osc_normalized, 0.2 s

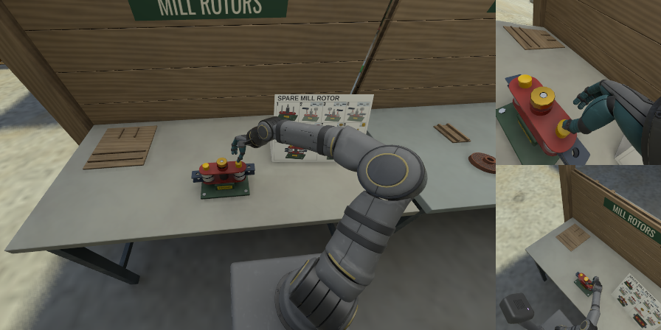R 524 144 149, -14 32 -94, 95 31 -3, 34, tips 14 16 105, 17 62 106, 4 62 105. Base. Head -6 49. Camera 17 151 669, 66 -6 -75, -10 -100 0

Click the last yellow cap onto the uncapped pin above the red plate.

[-0.003, -0.004, -0.019, 0.000, 0.000, 0.000, 0.19, -0.004, 0.005, -0.006, 0.000, 0.000, 0.000, 0.000, 0.000, 0.000, 0.000, 0.000, 0.000, 0.000, 0.000]
